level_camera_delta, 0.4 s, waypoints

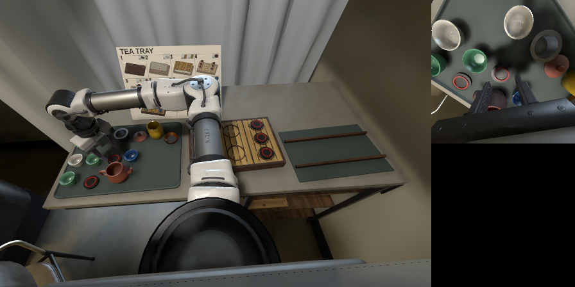R -395 537 344, 0 100 0, 47 0 88, 49. Base. Camera 605, 0 82 58, 100 0 0

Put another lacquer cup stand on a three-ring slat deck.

R497542498500499500500 B500500500
